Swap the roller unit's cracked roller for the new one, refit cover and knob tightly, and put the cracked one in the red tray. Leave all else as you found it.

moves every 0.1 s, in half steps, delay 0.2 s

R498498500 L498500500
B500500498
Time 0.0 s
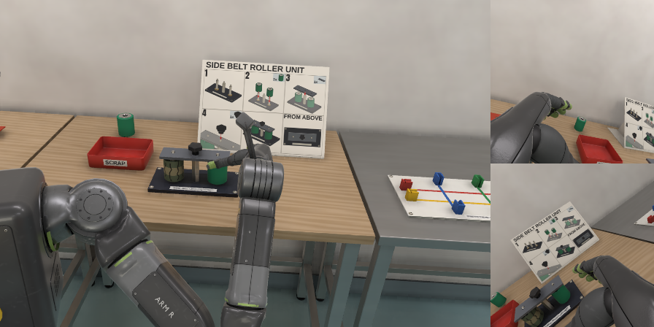C529 R498610451438542566573502568096t515488623i521606624m504606625r487607622l472604602e499651355 L349601479584540537523536409096t515512623i521394624m504394625r487393622l472396602e294662408

B501499494
B501498493
hold
B501499498
B501500497
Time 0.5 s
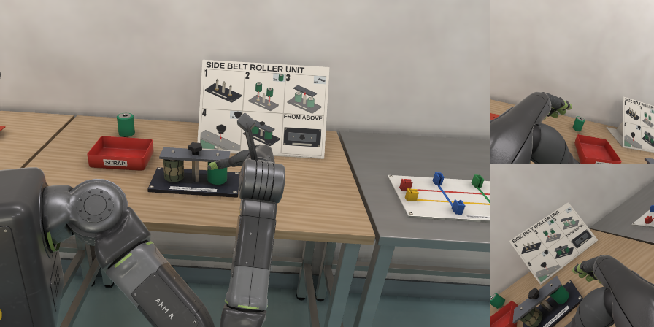C529 R500610450439542567574502567096t515488623i521606624m504606625r487607622l472604602e499651354 L351601480585540536521536409096t515512623i521394624m504394625r487393622l472396602e295662410

B501499495
B501499494
B501498493
B501498491
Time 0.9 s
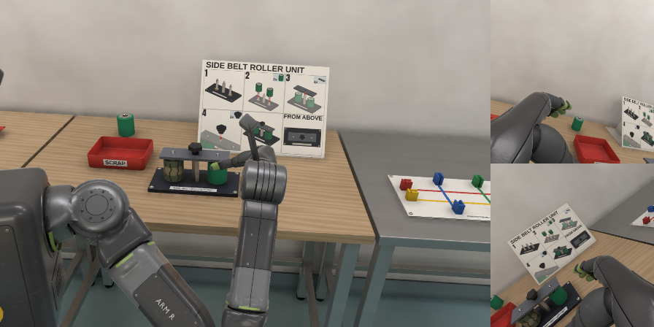C529 R501609450439542568575501566096t515488623i521606624m504606625r487607622l472604602e499651353 L352601480585540535520536409096t515512623i521394624m504394625r487393622l472396602e295662412

B502498490
B503498488
B503497487
B502496486
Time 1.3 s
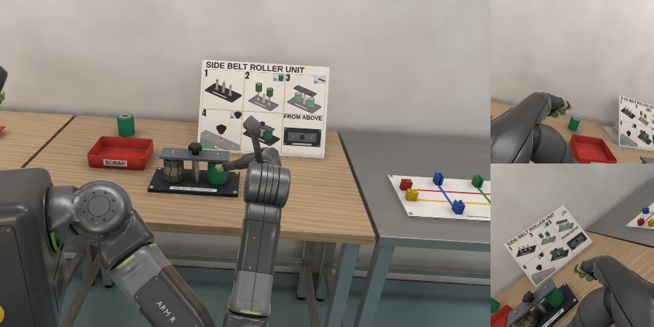C529 R504610448441542569577502564096t515488623i521606624m504606625r487607622l472604602e499651351 L356601482586540533518536408096t515512623i521394624m504394625r487393622l472396602e297662416

B502496485
B503497484
B503497483
B503496483
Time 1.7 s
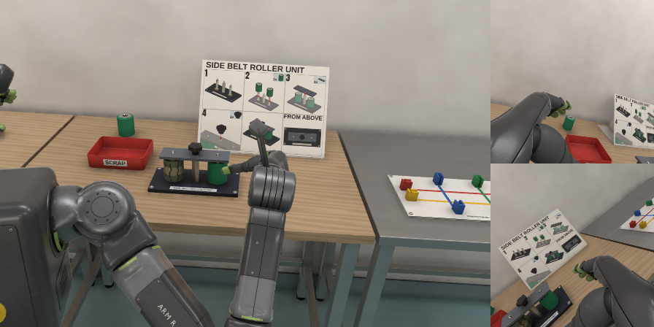C529 R508610444444542572579502561096t515488623i521606624m504606625r487607622l472604602e500651348 L362601485587540529514536408096t515512623i521394624m504394625r487393622l472396602e301662421

B503496482
B504496482
B504496481
B503495482
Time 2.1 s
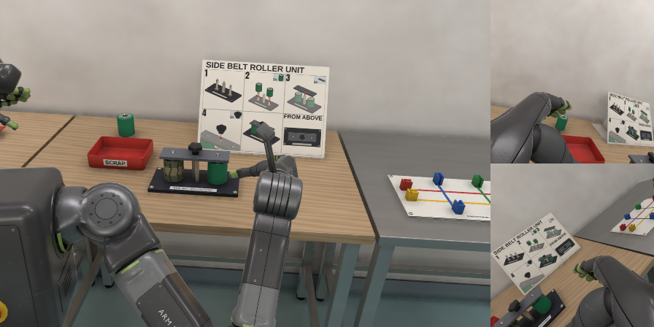C529 R513610440448542574582502557096t515488623i521606624m504606625r487607622l472604602e500651344 L369601488588540524510536407096t515512623i521394624m504394625r487393622l472396602e305662428

B503495481
B503496482
B503496482
B503496482
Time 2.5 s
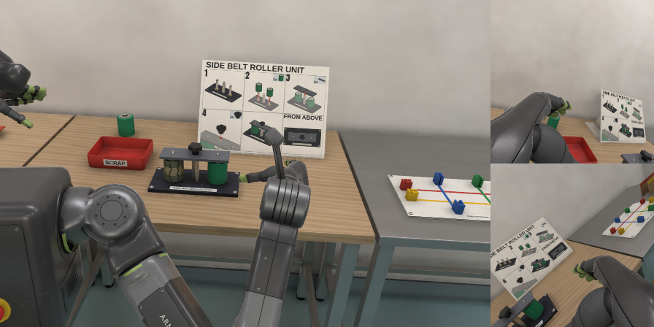C529 R518610435452542577585502552096t515488623i521606624m504606625r487607622l472604602e500651340 L377601491590540520505536407096t515512623i521394624m504394625r487393622l472396602e309662434

B503496483
B503497484
B503497485
B503497485
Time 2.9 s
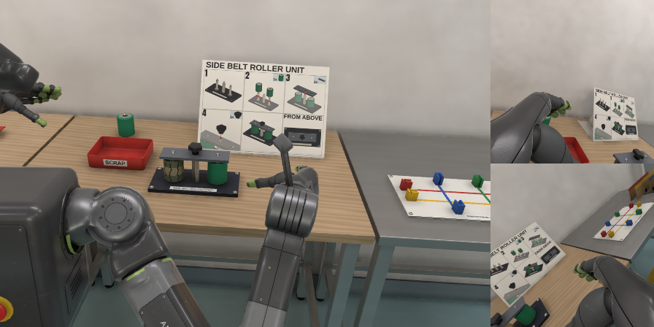C529 R523610431456542579588502548096t515488623i521606624m504606625r487607622l472604602e499651337 L385601493590540515500536407096t515512623i521394624m504394625r487393622l472396602e314662439

B503497487
B502497488
B502497489
B502498490
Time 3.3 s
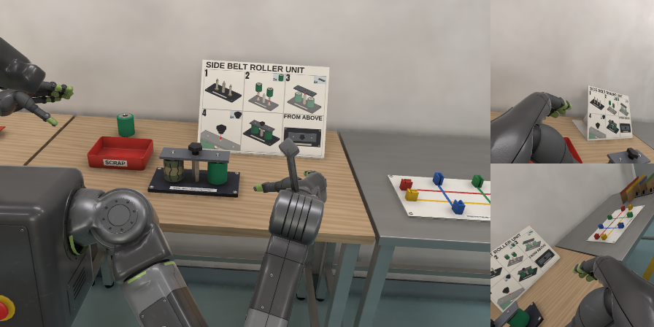C529 R526610427459542581590502545096t515488623i521606624m504606625r487607622l472604602e499651334 L391601495591540512496536407096t515512623i521394624m504394625r487393622l472396602e318662444

B501498492
B501499494
B501499495
hold
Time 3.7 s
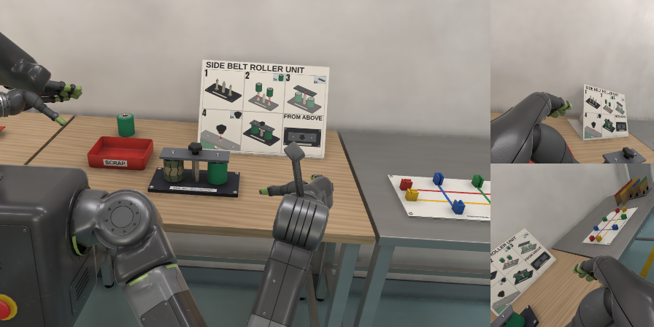C529 R528610424461542582591502542096t515488623i521606624m504606625r487607622l472604602e499651332 L395601496591540509494536407096t515512623i521394624m504394625r487393622l472396602e320662446

hold
hold
hold
hold
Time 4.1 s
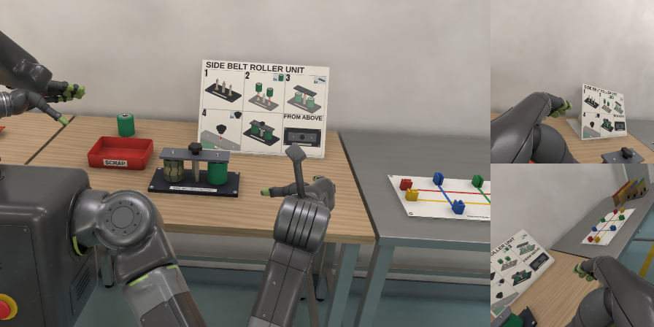C529 R529610424462542582591502542096t515488623i521606624m504606625r487607622l472604602e499651332 L396601496591540509493536407096t515512623i521394624m504394625r487393622l472396602e321662447

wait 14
Le476488498
Le444472496
Le420456495
Le416448492
Le420442492
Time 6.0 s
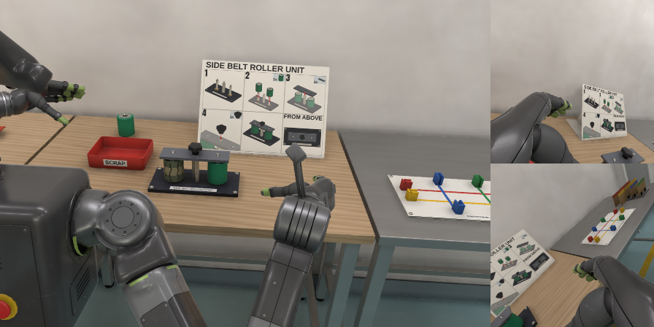C529 R529610424462542582591502542096t515488623i521606624m504606625r487607622l472604602e499651332 L396601496591540509493536407096t515512623i521394624m504394625r487393622l472396602e312657447

Le425438492
Le431436490
Le450450491
hold
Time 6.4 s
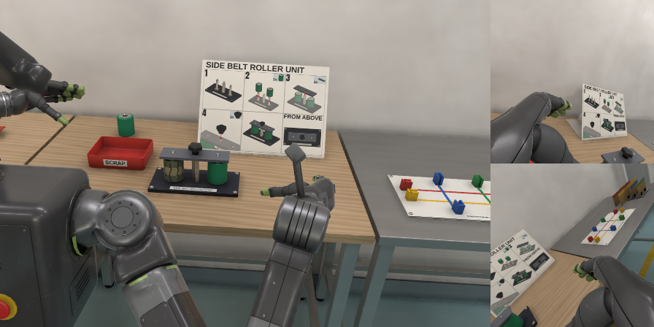C529 R529610423462542582591502542096t515488623i521606624m504606625r487607622l472604602e499651332 L396601496591540509493536407096t515512623i521394624m504394625r487393622l472396602e298646445

hold
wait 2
Lr500504501
Li501500500m501500500r500524499l501512505
Li502500500m502500500r501558481l504543504
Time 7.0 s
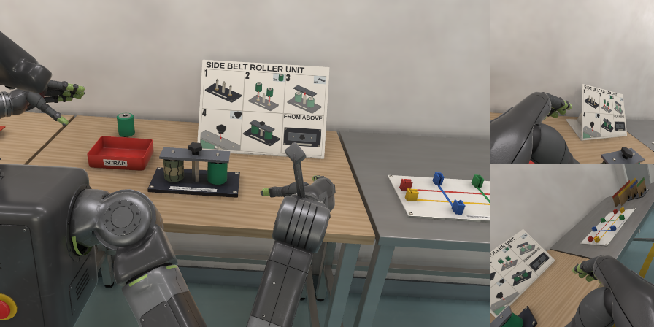C529 R529610424462542582591502542096t515488623i521606624m504606625r487607622l472604602e499651332 L396601496591540509493536407096t515512623i521394624m504394625r487393622l472396602e295643444

Li502500500r502560455l507563480
Lr503538450l506550456
Lr502511468l503522458
Ll500502476
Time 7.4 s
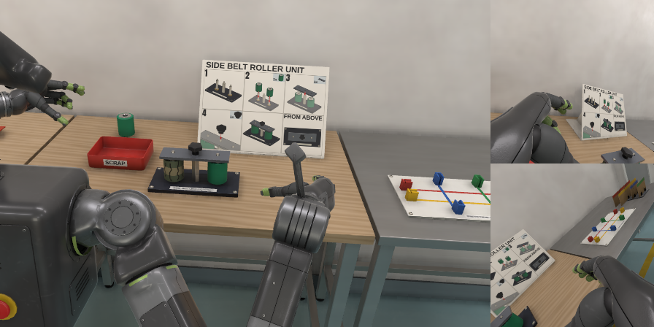C529 R529610423462542582591502542096t515488623i521606624m504606625r487607622l472604602e499651332 L396601496591540509493536407096t515512623i523395624m506394625r489457591l477452596e295643444

Lr500500498l500499494
Lr500499495l500499496
Rr500497501
Ri501500500m501500500r500476499l501488505
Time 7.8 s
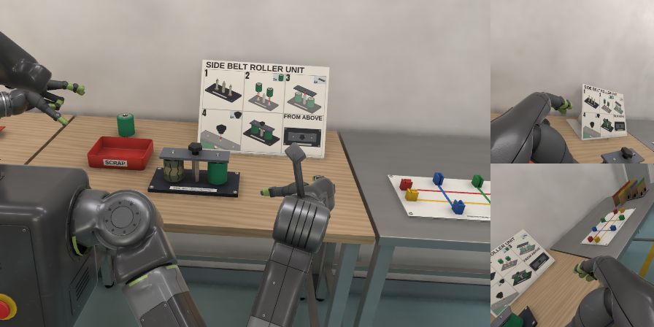C529 R529610423462542582591502542096t515488623i521606624m504606625r487607622l472604602e499651332 L396601496591540509493536407096t515512623i523394624m506394625r490461571l478462562e295643444

Ri502500500m502500500r501442481l505457504
Ri502500500r502440455l507437480
Rr502462451l505450456
Rr501489467l503478458
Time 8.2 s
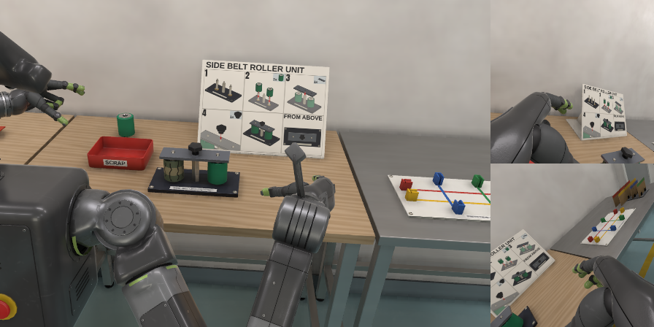C529 R529610423462542582591502542096t515488623i522605624m505606625r488562613l475575609e499651332 L396601496591540509493536407096t515512623i523394624m506394625r490460566l478461560e295643444

hold
Rr501500497
Rr501500498l501500498 L499500503501500502500t500496501i501507501m500504500
Rr501500498l501500498 L503502505501502509500t500491501i501512501m500509500
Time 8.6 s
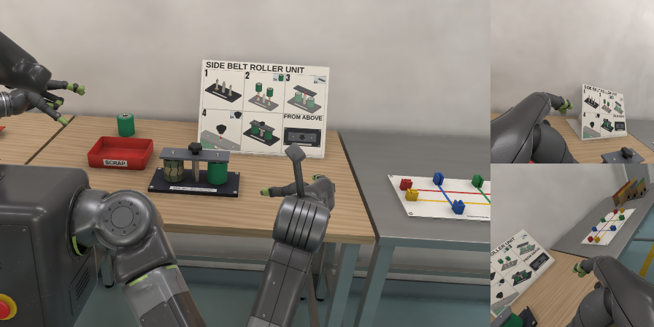C529 R529610423462542582591502541096t515488623i523606624m506606625r489539570l479538564e499651332 L396601496591540509493536407096t515512623i523394624m506394625r490460566l478461560e295643444

Rr500500498 L509502506500504516500t500489501i500514501m500512500
Rr500500498l500500498 L515504510501508525500t500487500i500512500m500512500
L521506511502510534500t500488500i500511500m500512500
L523508514502510538500t500487500i500511500m500512500
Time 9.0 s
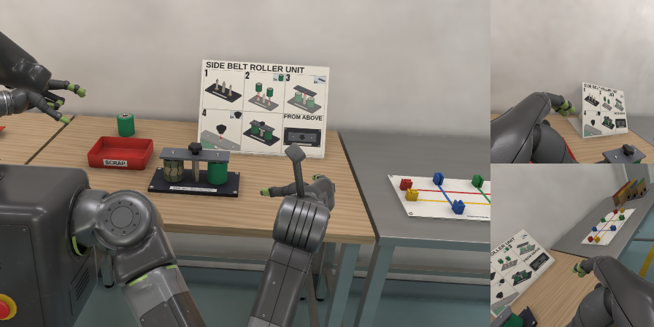C529 R529609423462542582591502541096t515488623i523606624m506606625r490539568l479538561e499651332 L397602497589546507489536407081t515502624i524408626m506404625r490460566l478461560e296639447

Rr500501499l500501499 L525508515503510540500t500487500i500510500m500512500
L525510515504510542500t500495500i500505500m500510500
L527508514504512542500t500497500i500504500m500505500
L526508512504510542500t500497500m501503500
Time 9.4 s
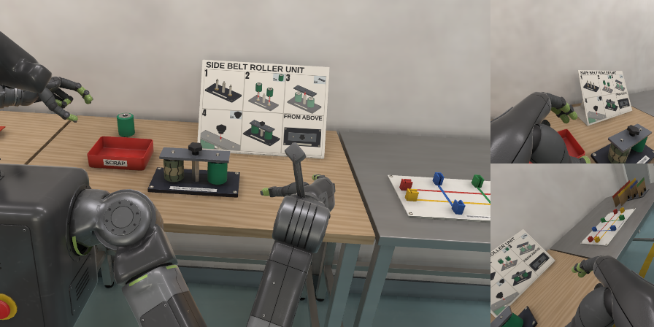C529 R529610424462542582591502541096t515488623i523606624m506606625r490540566l479539560e499651332 L401604499575566503474533409051t515487624i524422626m506419625r490460566l478461560e301629455

L527508514503510543500i500501500
L527510514503510543500t500495499i500503499m500504499r500500499
L527510514504512542500t500499500i500499500m499500500r499500500
L526510512503512540500i500499500m500499500
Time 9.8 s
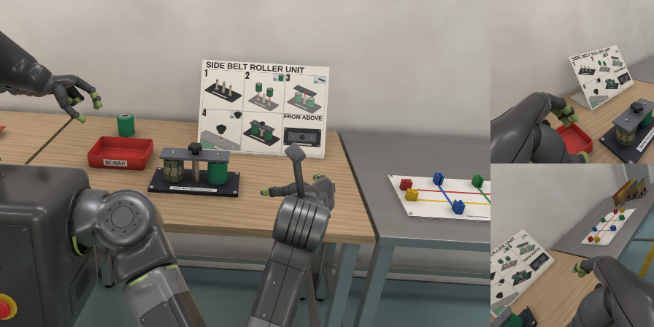C529 R529610424462542582591502541096t515488623i523606624m506606625r490540566l479539560e499651332 L406607501554584500460526412045t515484624i524424626m507424625r490460566l478461560e309619463

L528510511504510542500
L528512511504510542500
L529512513504510542500r501500500
L526512512502510538500
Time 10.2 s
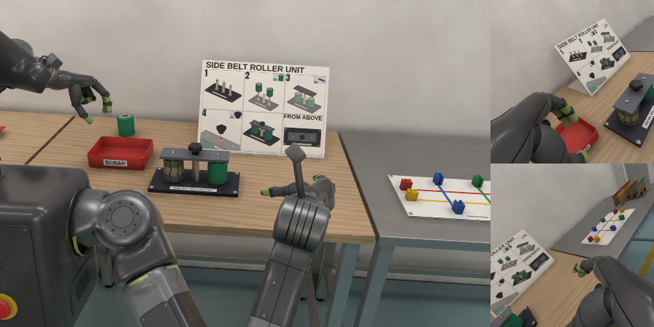C529 R529610424462542582591502541096t515488623i523606624m506606625r490540566l479539560e499651332 L410610503530595499447515416045t515483624i524424625m506423625r489460566l478461560e319609468

L522508510502508534500
L516506507504508526500
L510504505503506517500
L504502502501502509500
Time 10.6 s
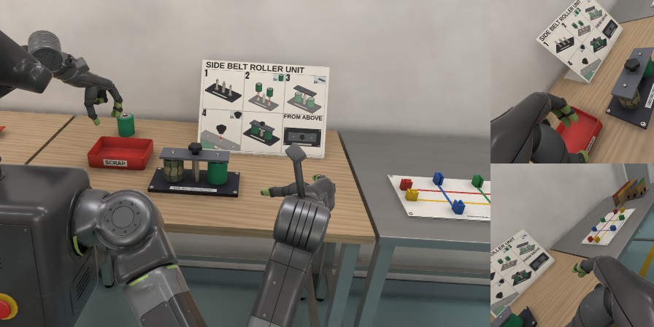C529 R529610424462542582591502541096t515488623i523606624m506606625r490540566l479539560e499651332 L414612505506600499440503420045t515483624i524423625m507423625r490460566l478461560e330602470

hold
hold
hold
hold
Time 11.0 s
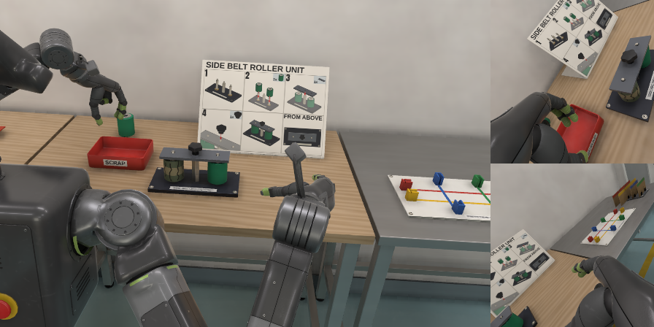C529 R529610424462542582591502542096t515488623i523606624m506606625r490540566l479539560e499651332 L415613506500600500439500421045t515483624i524423625m507423625r490460566l478461560e332600471

hold
L497500502
hold
L497498502
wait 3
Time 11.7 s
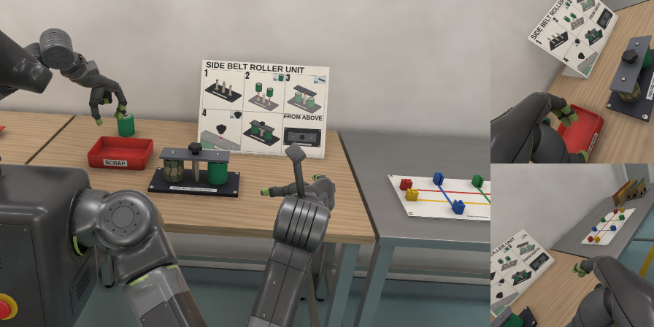C529 R529610424462542582591502542096t515488623i523606624m506606625r490540566l479539560e499651332 L415613506500600500439500421045t515483624i524423625m507423625r490460566l478461560e332600470

B500500498
B503499489
B507498474
B511496457
B515495443
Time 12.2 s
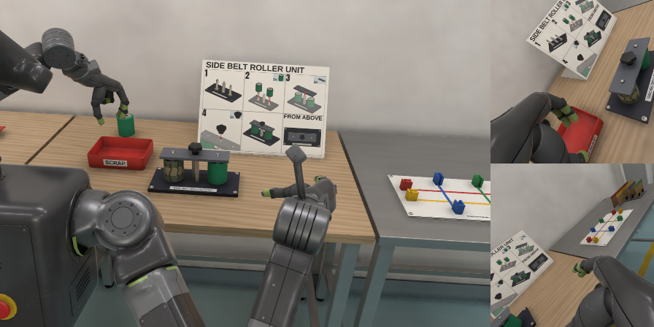C529 R531609420464542584592501539096t515488623i523606624m506606625r490540566l479539560e498651330 L420612506500600500436500423045t515483624i524423625m507423625r490460566l478461560e335600474

B517494434
B519493428
B519493427
B518493431
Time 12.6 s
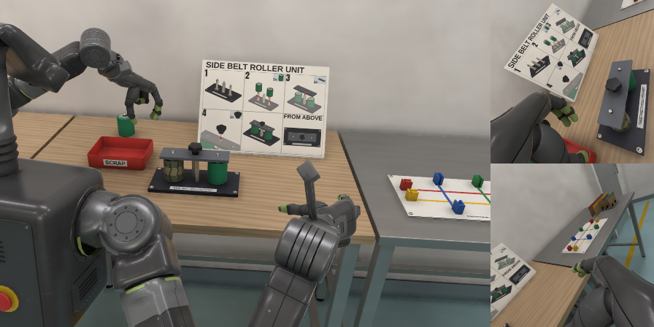C529 R540610403480542589598502521096t515488623i523606624m506606625r490540566l479539560e491651320 L446613507500600500423500436045t515483624i524423625m507423625r490460566l478461560e357600491

B515494440
B513495451
B509497467
B504499483
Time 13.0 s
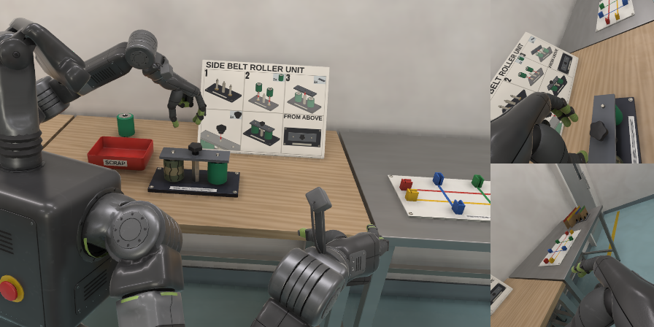C529 R545610385496542591600502504096t515488623i523606624m506606625r490540566l479539560e482651311 L471613504499600500413499450045t515483624i524423625m507423625r490460566l478461560e380600503

hold
hold
hold
hold
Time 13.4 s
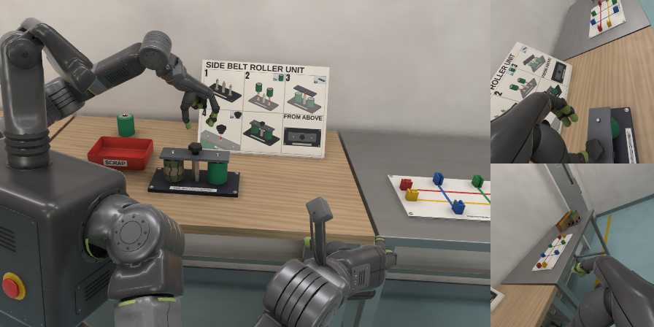C529 R545609382499542591600501501096t515488623i523606624m506606625r490540566l479539560e481651310 L475613503500600500412500453045t515483624i524423625m507423625r490460566l478461560e384600505

hold
L499500502
hold
hold
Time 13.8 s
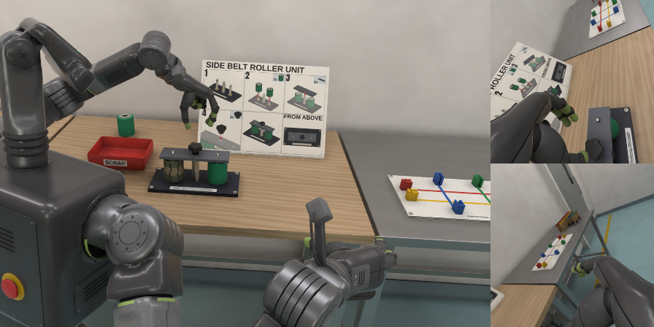C529 R546610382498542591600502501096t515488623i523606624m506606625r490540566l479539560e481651310 L475613503500600500412500453045t515483624i524423625m507423625r490460566l478461560e384600505

E506500
E526500
E556500
E580500
E587500
E570500
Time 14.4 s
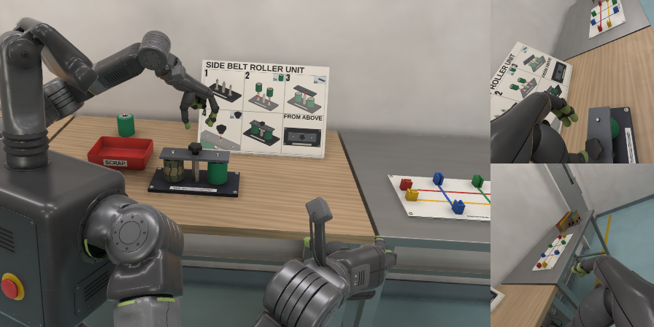C529 R546610382498542591600502501096t515488623i523606624m506606625r490540566l479539560e481651310 L475613503500600500412500453045t515483624i524423625m507423625r490460566l478461560e384600505

hold
hold
hold
hold
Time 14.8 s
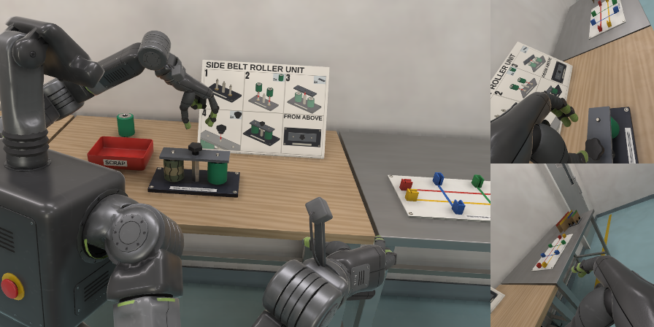C529 R546610382498542591600502501096t515488623i523606624m506606625r490540566l479539560e481651310 L475613503500600500412500453045t515483624i524423625m507423625r490460566l478461560e384600505

hold
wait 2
L497510502t500499500i500501500m500501500
L494526501
L489546502
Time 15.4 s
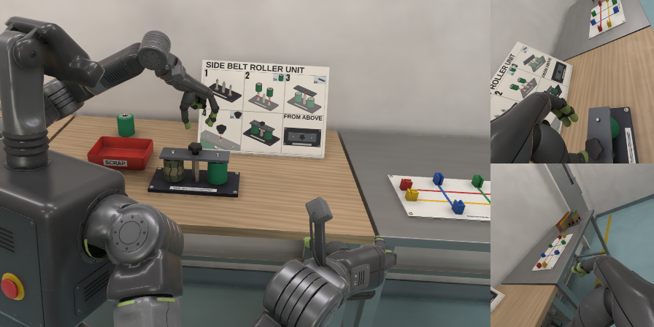C529 R546610382498542591600502501096t515488623i523606624m506606625r490540566l479539560e481651310 L475613503500600500412500453045t515483624i524424625m507423625r490460566l478461560e384601505

L488558503
L490560503
L492556502t500497500i500503500m500502500
L496544500t500492500i500505500m500508500
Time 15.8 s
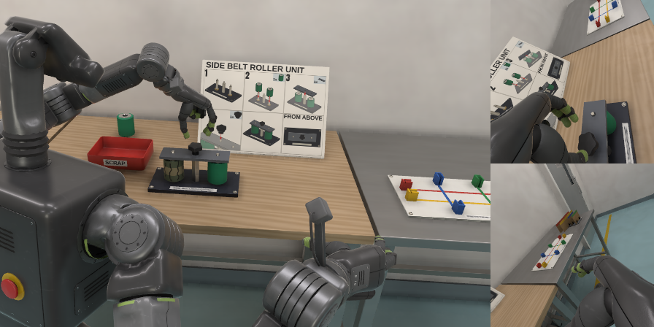C529 R546610382498542591600502501096t515488623i523606624m506606625r490540566l479539560e481651310 L473623503500600500412500453043t515482624i524424625m506424625r490460566l478461560e381607506

L496532500500494500500t500494500i500505500m500505500
L498516501500462500500t500496500i500505500m500505500
L498506501500424500500t500501500i500505500m500504500
L502500499502400499500t500496499i500502499m500502499e555460487
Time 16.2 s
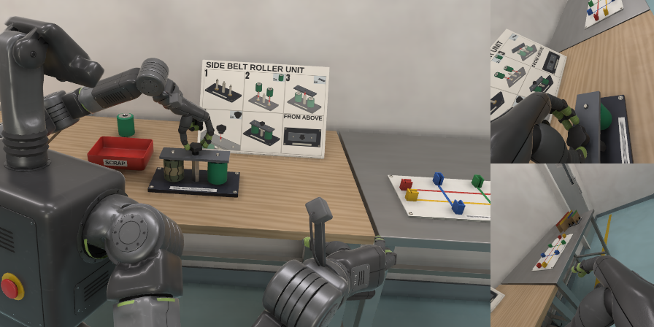C529 R545610382498542591600502501096t515488623i523606624m506606625r490540566l479539560e481651310 L473630503499600500416499446033t515478625i524430625m506430625r490460566l478461560e380611506

L502498499500392500500t502480495i499507498m499508497r500500498l501500498e561428481
L498496501500392500500t504465488i498514496m499515494r500500497e563402473
L497496502500392500500t506460483i498517495m499519492l501500497e566390462
L498496504503392501500i498517494r500500497e570394450
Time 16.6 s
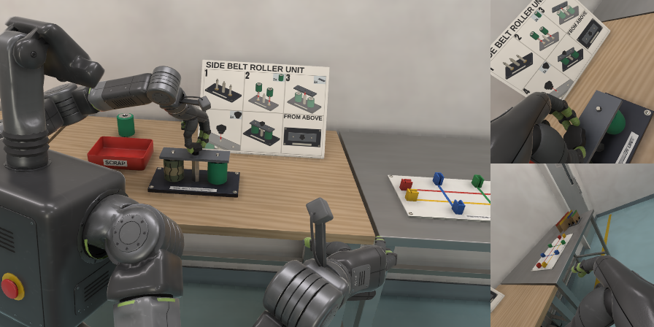C529 R546610382498542591600502501096t515488623i523606624m506606625r490540566l479539560e481651310 L473630503500600499466499406028t514475624i524433625m506431625r490460564l479461558e390600503

L498496504501392502500t505461483i497519493m499521491r500500497l501500497e576406440
L498496504500390500500t504464485i497518494m499521492e579436438
L498496504500392500500t504468487i498516495m500519493r500500497l500500498e580466440
Re500498500 L497498502500392500500t503473491i498513497m501514495l500500498e580468431
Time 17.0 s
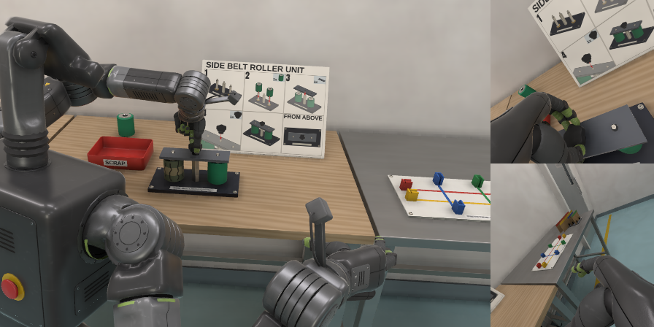C529 R546610381499542591600502501096t515488623i523606624m506606625r490540566l479539560e481651310 L473630503500600500535500406026t515474624i524433625m505432625r491460561l480461555e404583493

L497496499500400500500t502477493i498510498m501512496r499500497l500500498e578464424
L498496501502432499500t502481495i498507498m500510497l500499498e552472443
Lt501485496i499506498m500508497r500499498
Lt501489497i499505498m500507497l500499499
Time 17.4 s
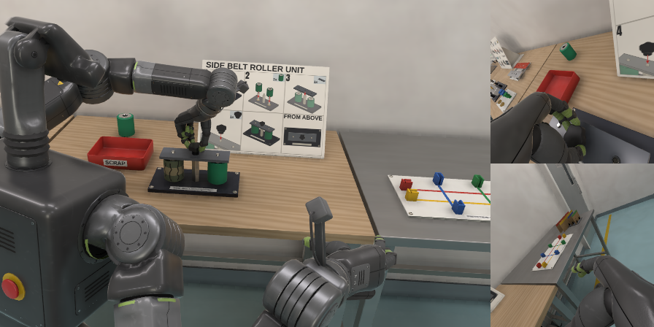C529 R546610382498542591600502501096t515488623i523606624m506606625r490540566l479539560e481651310 L473630503500600500584500445028t515475624i524433625m506431626r490460558l479460553e417577481

Lm500508497l500499499
L499496498500500500500t502483495i499507498m499511496r499498499
Lt503473492i498512497m499515495
Lt504467488i498515496m499518493l500499500
L497496499t501483496i499508498m500509497
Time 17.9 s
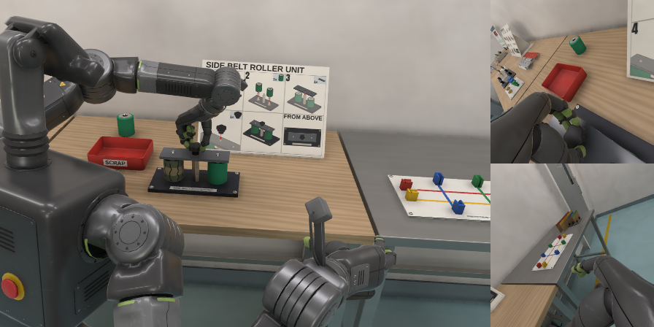C529 R546610382498542591600502501096t515488623i523606624m506606625r490540566l479539560e481651310 L473630503500600500585500447028t515475624i524433625m506431625r490458557l478459551e417577480

L497496499499504498500t500501500i500500499m501500500r501501500l500501500
L497498499498530501500t500502500i500499500m501499500l500501500e481504519
L498498501498572501500t500503500i500498500m500498500e450508545
L498500501500606500500t499503500i500498500m500498500e422506561
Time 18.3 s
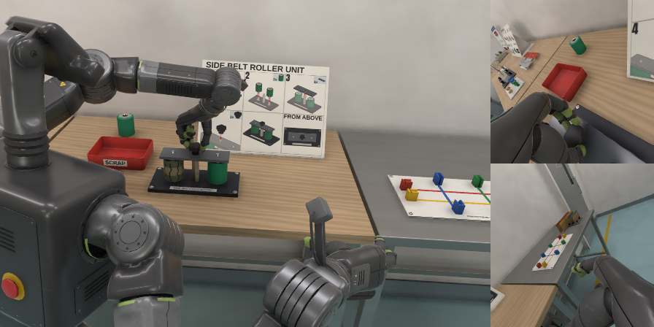C529 R546610382498542591600502501096t515488623i523606624m506606625r490540566l479539560e481651310 L473630503500600500584500446030t515476624i524432625m506430626r490458556l478459551e416577481

L499498503501624497500e406486557
L498498501501628497500m500498500r500500501
L498498501500626500500t500501500i500498500r500501504l501502502
L497500499498626501500l501502503
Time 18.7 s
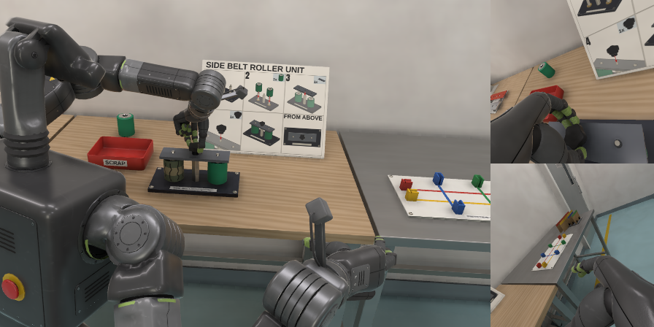C529 R546610382498542591600502501096t515488623i523606624m506606625r490540566l479539560e481651310 L473630503500600500532500405035t515479624i524429625m506428626r491459556l478459551e400575492

L498500501500626500500r499501503l501501505
L497500502500624500500r499500502
L497502502500624500500r500500502l500500503e416548535
L498502504497618499500r500500502
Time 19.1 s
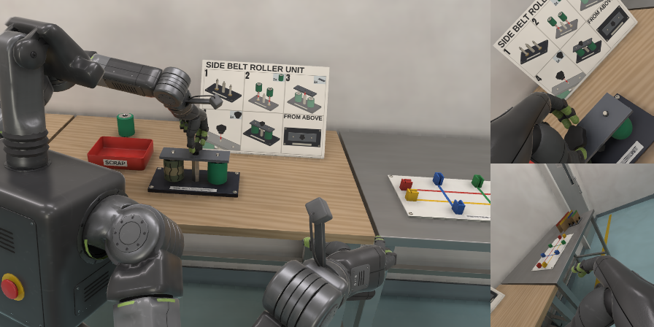C529 R546610382498542591600502501096t515488623i523606624m506606625r490540566l479539560e481651310 L473629503500600500453500412037t515479624i524428625m506427626r490460561l479461555e381580501

L499502503497612499500r500500502l500500502
L500500504497606499500r500500502
L499500503499604498500r500500502l500500502
L500500504499604498500r500500502e527574509
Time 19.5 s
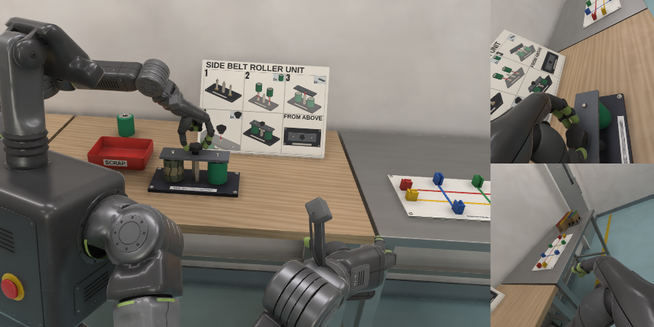C529 R545610382498542591600502501096t515488623i523606624m506606625r490540566l479539560e481651310 L473630503499600500405499469037t515479624i524428625m506427626r490460563l478461558e372590505

L499502503499610498500r500500502e558584502
L498502501498618501500t500499500m500502499
L498502501498626501500t500495500i500504500m500506499
L498500501500628500500
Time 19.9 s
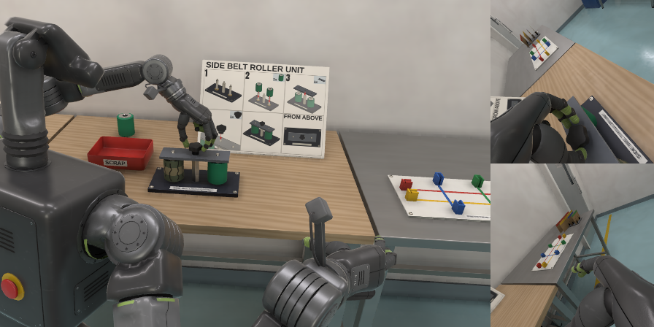C529 R546610382498542591600502501096t515488623i523606624m506606625r490540566l479539560e481651310 L473630503500600500407500536037t515479624i524428625m506427626r490460566l478461559e380604506

L499500498499602498500t500496500i500504500m500504500
L499498498500560500500t501492498i499503499m500502499
L496498500501494502500t502476493i498510498m500508497r500500497l501499498
L497498502503432501500t503463485i498516495m499514494e432508527
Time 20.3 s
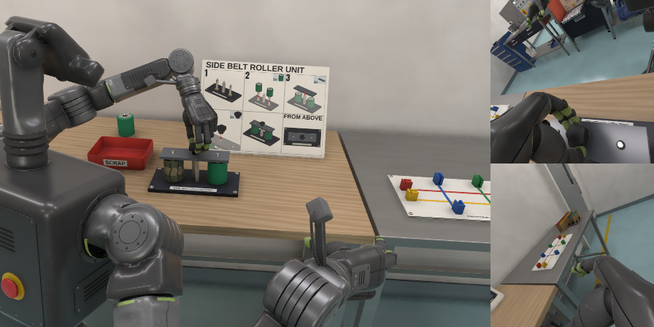C529 R546610382498542591600502501096t515488623i523606624m506606625r490540566l479539560e481651310 L473630503501600499454501589031t515477625i524431625m506432625r490460566l478461559e398604500

L497498502503390501500t503465486r500500497l501499497
L497498499500378500500t503467487i498517495m499515494r500500497e391494529
L499498498499378498500t503471490i497515496m500513495r500500497l500500498
L499498498499384498500t503474492i498513497m500511496r500500497l500500498
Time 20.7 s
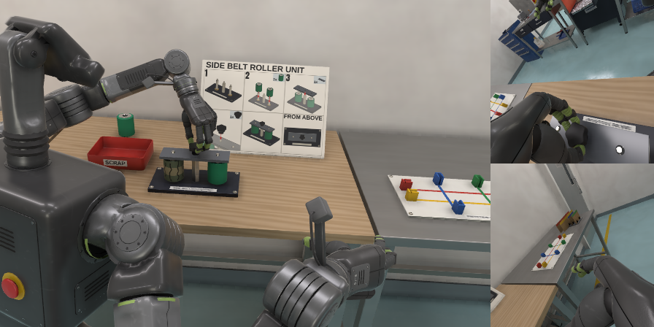C529 R545609382498542591600502501096t515488623i523606624m506606625r490540566l479539560e481651310 L473630503499600501422499562027t514474624i525431625m506433624r490460563l479460557e383605505

L502498499499388498500t503480494i498509498m500508498r500500497l500500498
L502498499500388500500t503485496i499507498m500506498l500499498
L502498499500386500500t504490498i499504499m500503499r500499497l500499498e511466495
L500498500500382500500t504492499i499502500m500502500l500499498
